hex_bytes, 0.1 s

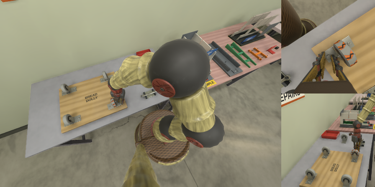R -169 741 277, -9 100 -2, -99 -8 13, 20. Camera 800, 0 91 43, 100 0 0

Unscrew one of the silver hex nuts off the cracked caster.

7FD80E7FB8177F9ACBD86
